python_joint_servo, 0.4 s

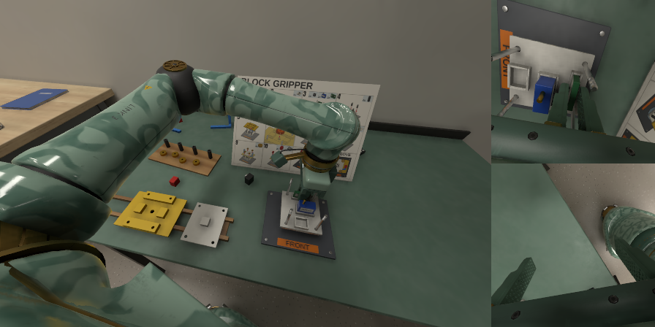R joints 113 78 -76 125 158 -137 15, 387 -350 198, 1 0 -100, -100 5 -1, 110. L joints 110 16 -99 99 125 -99 39, 477 24 72, 0 0 -100, 96 29 0, 14. Torso joints 230. Base. Head 29 46. Camera 185 38 445, 61 33 -72, 48 -88 0
right.servo_j([1.964, 1.363, -1.322, 2.190, 2.753, -2.398, 0.261])
right.gripper.move(0.110)
left.servo_j([1.911, 0.283, -1.728, 1.726, 2.185, -1.724, 0.680])
left.gripper.move(0.014)
torso.move(0.230)
base.move(0.000, 0.000, 0.000)
head.move(0.499, 0.799)

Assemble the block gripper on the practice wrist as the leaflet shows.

left.servo_j([2.028, 0.286, -1.697, 1.715, 2.337, -1.792, 0.688])
head.move(0.498, 0.800)
